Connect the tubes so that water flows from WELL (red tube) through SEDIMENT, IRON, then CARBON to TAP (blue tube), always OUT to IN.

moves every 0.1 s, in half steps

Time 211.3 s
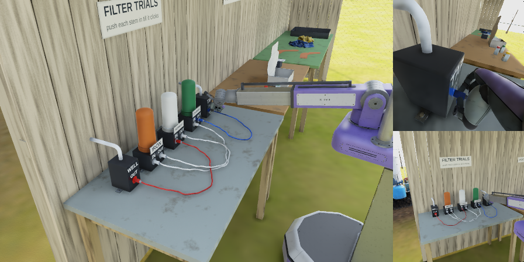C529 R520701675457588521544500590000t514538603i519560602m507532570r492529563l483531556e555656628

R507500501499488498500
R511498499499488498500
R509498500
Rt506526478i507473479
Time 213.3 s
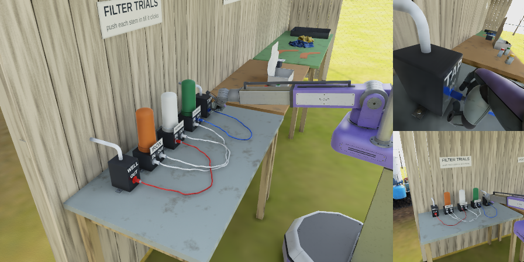C529 R522700675456588518538500592011t517525604i517570605m507534584r492530574l482531566e559653628

R542430481t500498500i500502500m500501502r500501503l500501502
R555420475m500501502l500501502
R563416469r500502502l500501503
R570418466
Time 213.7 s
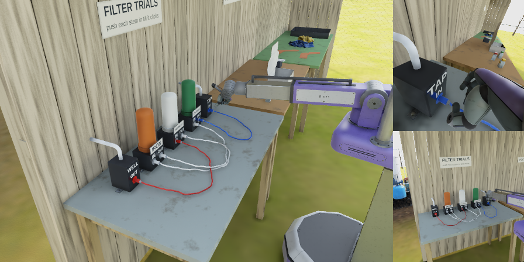C529 R531686670456588518538500592015t517523604i517572605m506536586r492531577l482532569e568642624

R575418463
R576426465
R571434467
R558446474
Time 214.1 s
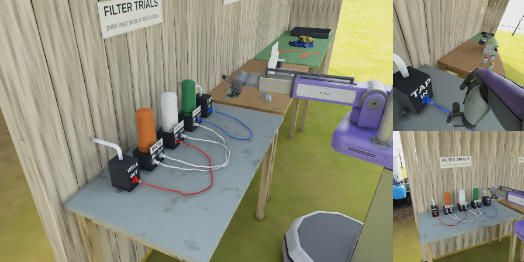C529 R545672663456588518538500592015t517523604i517572605m506536587r492532578l482533570e582630617

R544462481
R530476488
hold
hold
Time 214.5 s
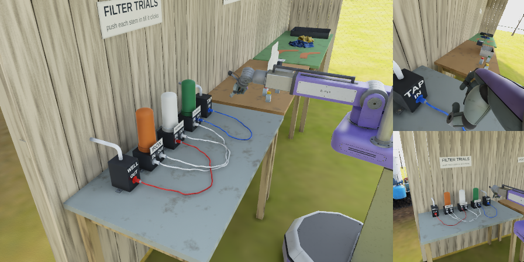C529 R551667661456588518538500592015t517523604i517572605m506536587r492532578l482533570e588625614

hold
hold
hold
hold
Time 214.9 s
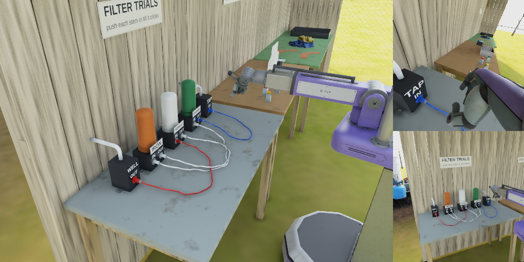C529 R551667661456588518538500592015t517523604i517572605m506536587r492532578l482533570e588625615

hold
hold
hold
hold
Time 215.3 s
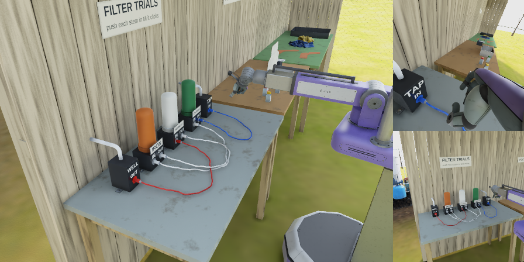C529 R551667661456588518538500592015t517523604i517572605m506536587r492532578l482533570e588625615

done
